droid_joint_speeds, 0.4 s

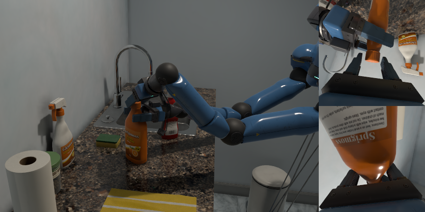R joints -33 63 45 21 -14 -19, 799 277 203, 78 61 9, -62 79 1, 71. L joints 15 73 65 39 -101 -34, 784 265 251, 59 -48 -65, 64 77 0, 55. Torso joints 498. Camera 516 1328 681, 15 -91 -38, -98 -17 2

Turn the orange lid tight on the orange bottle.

[0.00, 0.00, 0.00, 0.00, 0.00, 0.00, 0.34, -0.14, -0.19, 0.49, -0.54, 0.04, 0.59, 0.41, 0.000]
